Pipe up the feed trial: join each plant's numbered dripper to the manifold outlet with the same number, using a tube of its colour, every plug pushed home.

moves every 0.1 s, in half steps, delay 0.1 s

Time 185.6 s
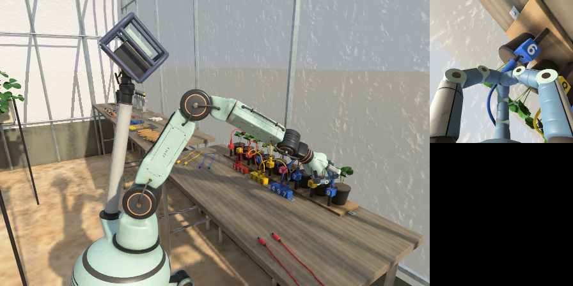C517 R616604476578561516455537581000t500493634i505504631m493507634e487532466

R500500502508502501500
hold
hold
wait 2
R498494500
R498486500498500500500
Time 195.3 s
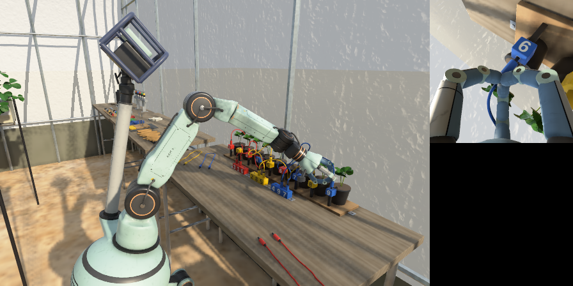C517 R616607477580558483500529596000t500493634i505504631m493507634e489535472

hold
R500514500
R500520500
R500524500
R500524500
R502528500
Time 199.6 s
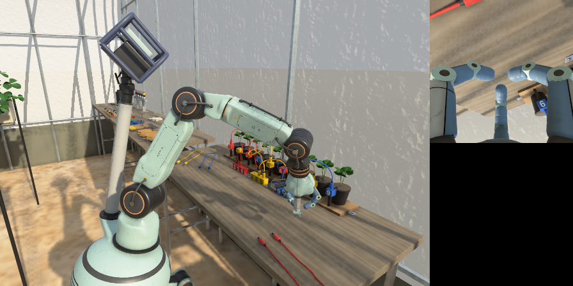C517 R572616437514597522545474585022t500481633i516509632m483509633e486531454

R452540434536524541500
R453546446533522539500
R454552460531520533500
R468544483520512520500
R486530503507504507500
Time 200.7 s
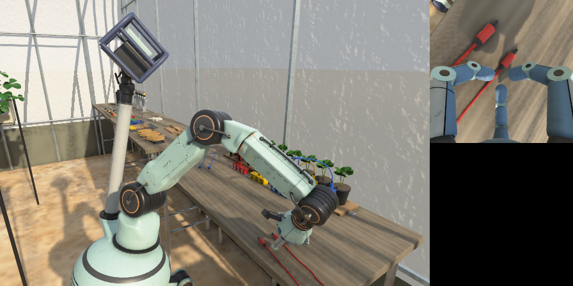C517 R556632423486582556575471560022t500481633i516509632m483509633e501544434

R501506506500494498500
R499508508500492498500
R499506508500494500500
R499504508500494500500
R499506508500492500500
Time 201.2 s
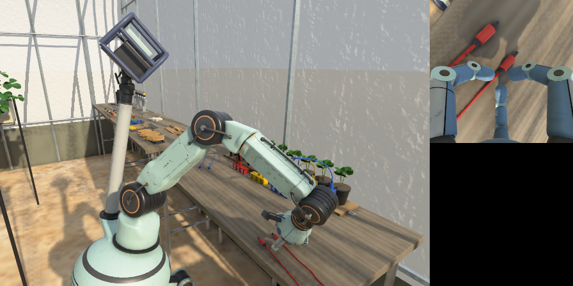C517 R556633424484582555572471563022t500481633i516509632m483509633e502545435

R499506508500492500500
R501506508500494500500
R499506508500494500500
R499506508500494500500
R499506508500494500500
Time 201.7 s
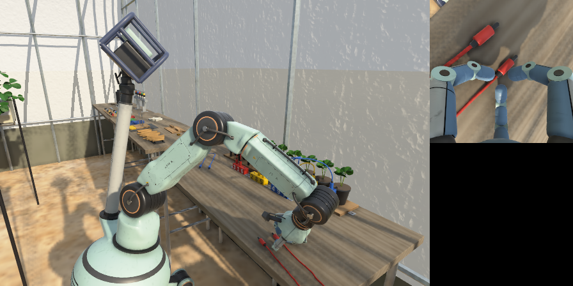C517 R555635427481582554567471568022t500481633i516509632m483509633e503545436

R499508508500494500500
R501508506500496500500
R500510502
R500510500
R500500500
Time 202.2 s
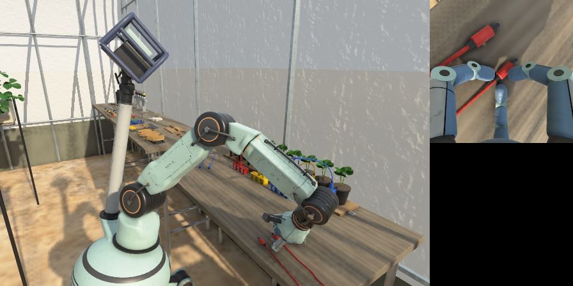C517 R555637428479582553564471571022t500481632i516509632m483509633e504546436

hold
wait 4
Rt500503500i497498500m503498500
R500502500t500504500i496498500m505498500
R500504500t500504500i496498500m505498500
Rt500504500i496498500m505498500
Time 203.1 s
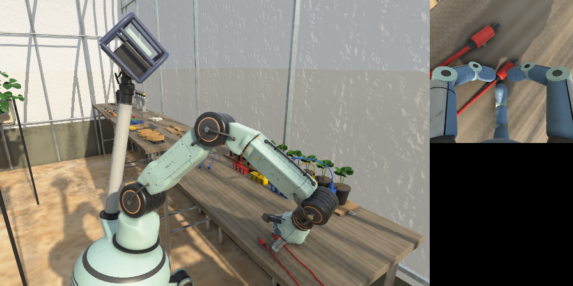C517 R555637428479582553565471571017t500483632i515508633m485508633e504546436

R500504500t500504500i496497500m505497500
Rt500504500i496497500
Rt500504500i500499500m505497500
R500502500t500499500m505497500
R500494500t500501499i497498498m502498498
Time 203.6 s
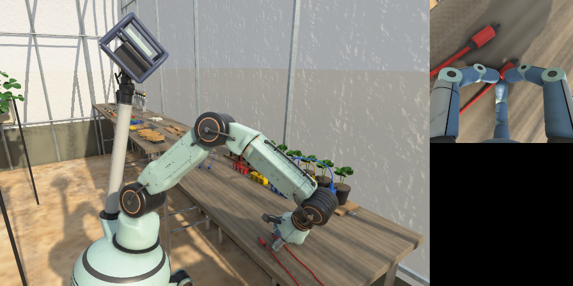C517 R555637428479582553565471571008t500488633i512507633m491505633e504546436

R500484502t500504497i493497496m505496495
R500476500i493497496m505497495
R500474500t500505497m506496495
R500474500
R500474500
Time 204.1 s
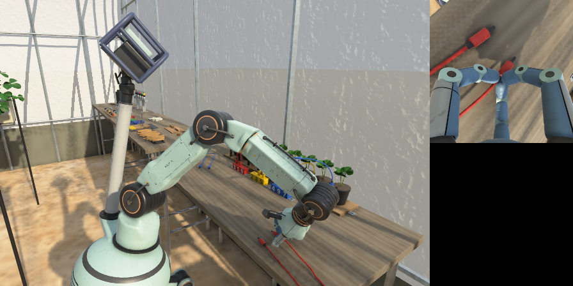C517 R555633428479582553564471571003t500489632i507504630m493506633e502545437

R500484500i498499499
hold
hold
R498486518496496496500t500506497i496498498m508494494
R495472539491494491500t500508494i493496495m511492490
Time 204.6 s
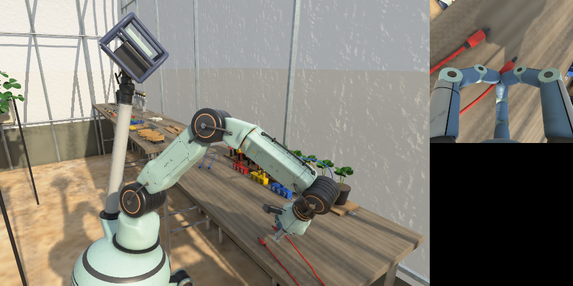C517 R555629428479582553565471571002t500489632i507504630m493506633e501544437

R490466567487490485500t500509494i492496495m512492490
R486464592484486477500t500509494i492496494m513491489
R483464604482484473500t500510493i491496494m513490488
R481466606480484474500t500510493i491495493m514490487
R479472604480484474500t500511493i490495493
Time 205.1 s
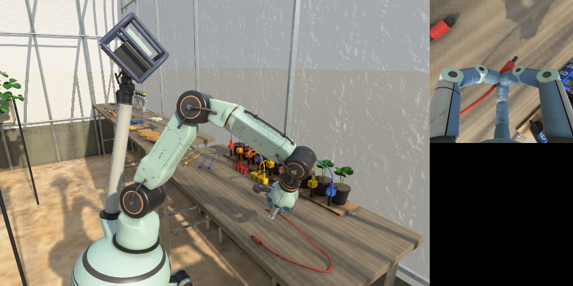C517 R553621447488591540552471581001t500490632i506503629m493506633e486531454

R475474603482484475500t500511492i489495492m515489486
R471476605482484475500t500512491i489494491m516489485
R469480603482486473500t500512491i488494490m517488484
R465484601482486473500
R463484602482484475500t500513490i487493489m518487483
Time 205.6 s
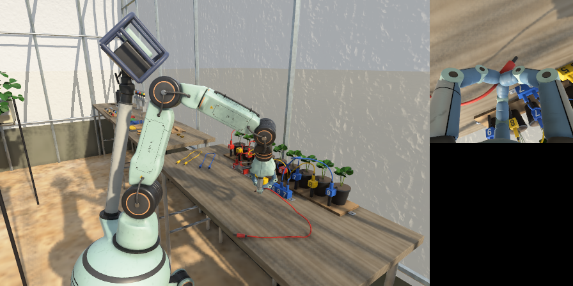C517 R546614476507598521533478592001t500491632i505503629m493506634e461522465

R461484604482484475500
R461486604482484473500t500514489i486492488m519487481
R463488602482484473500t500515489i485492487m520486480
R465488603482484475500t500516488i485492486m520486479
R469490605482484475500i484491485m521486478
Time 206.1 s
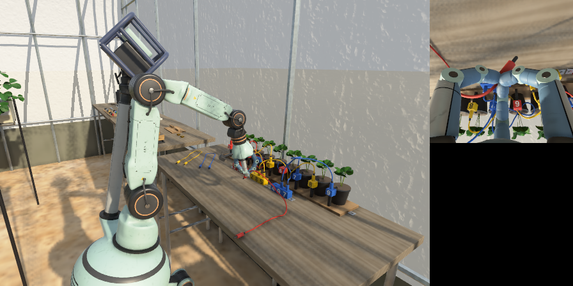C517 R537610503529596505514490598000t500491633i505502630m493506634e449519460

R475492609480482474500t500514489i486492488m519486481
R485496610482482473500t500516487i484491485m521485478
R495500609482484473500t500515488i485492486m520486479
R503502608482484473500t500517486i483490484m522485476
R511506607482484473500t500518485i481489482m524484474
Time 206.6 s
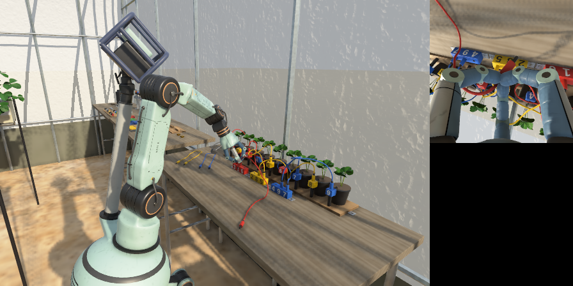C517 R532608532551586494499508600000t500491633i505503630m493507634e459522468

R515510605482484473500t500519484i481489481m524483473
R519516603482484473500i480489480m525483472
R520526589484486477500m525483471
R520538571488488481500
R517538539495492488500
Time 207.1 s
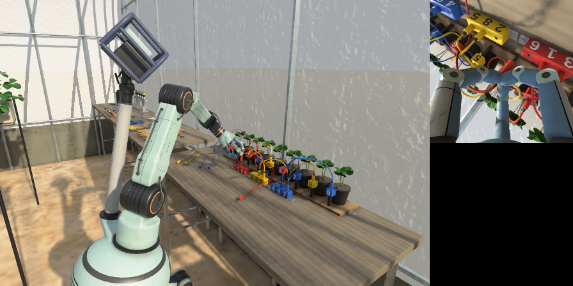C517 R537611560571570488489528595000t500491633i505503630m494507634e468532493

R511532515
R506518501500498498500t500518485i481489482m523483474
Rt500515489i485492487m520486480
hold
hold
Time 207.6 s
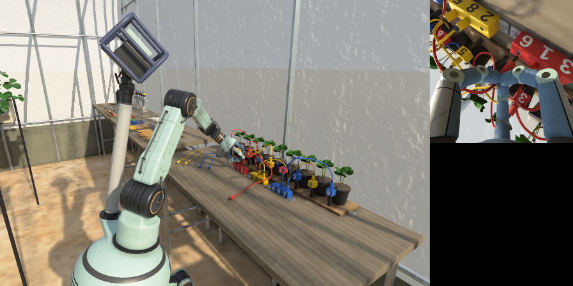C517 R540618566575565489487531594000t500491633i505503630m494507634e470536500

R500504496504500498500
R497510494506500495500
R502508496
R506506499
R506506501
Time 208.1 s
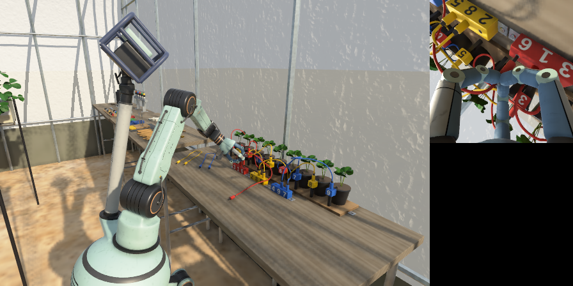C517 R540619565576564490488529595000t500491633i505503630m494507635e469536499

R506504503
R506504503
R506506501
R502506502
R500506500
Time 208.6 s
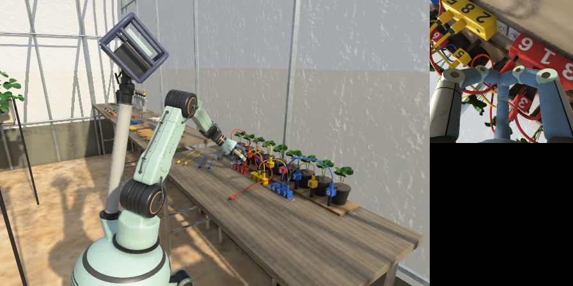C517 R542621565576564490488529595000t500491633i505503630m494507635e470537501

R498508500
R498508498t500517487i483490485m522484477
Rt500518485i481489482m523483474
R500506500t500520483i479488479m525482471
R500506500500500500500
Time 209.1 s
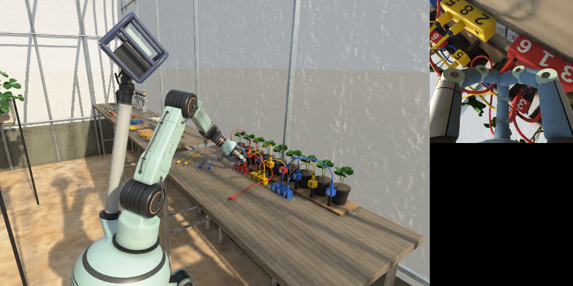C517 R542621565576564490488529595000t500491633i505503630m494507635e470537501

hold
R500508500
R500512500
R500516500
R500518500
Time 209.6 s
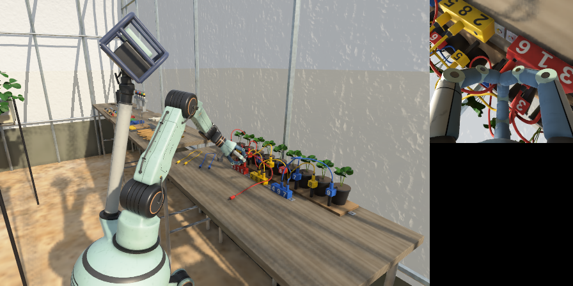C517 R542622565577564491488529595000t500491633i505503630m494507635e470537501

R500522500
R500528500
R502528500
R502530500
R502536500
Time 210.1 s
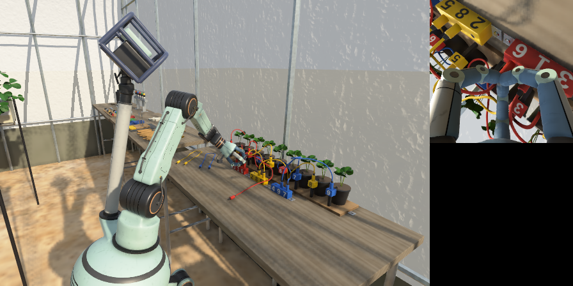C517 R542624565577563491488528595000t500491633i505503630m493506635e471538502

hold
hold
R504524500
R504514500
R504504500m527483470
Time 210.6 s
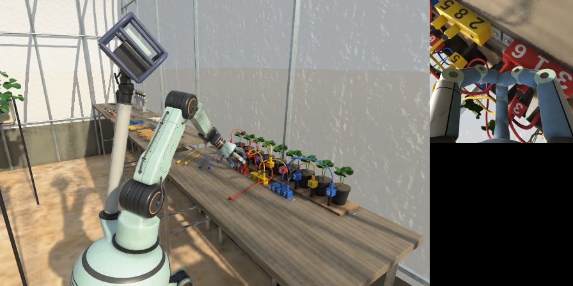C517 R541624565577563491488528595000t500490633i504502630m492506635e471538502

R504496500
R504494500
hold
Rt500521482i479488478
hold
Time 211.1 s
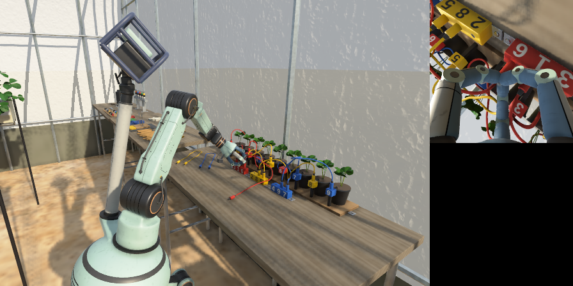C517 R542624565576564490488529595000t500491634i505502631m493506635e471538502

R500498500
R500502500t500514487i486492485m519486478
R500506500t500501496i500500496m504495491
R500504500t500491500i510506501m492502497
R500496500t500489501i512507503m489503498
R492480499t500490501m488504500
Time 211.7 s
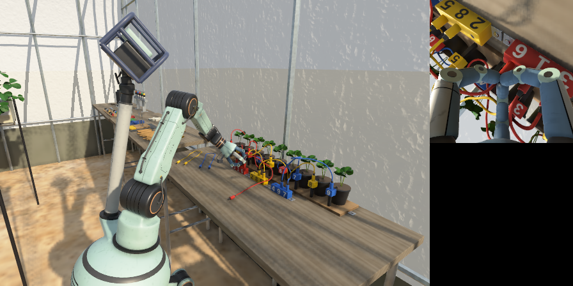C517 R542624565576564490488529595006t500487632i508504629m491506632e471538502

R482468496500504502500t500496500m494503501
R474464476499516512500
R470464454498530522500m501500500
R474478436499542530500
R484498425497548534500
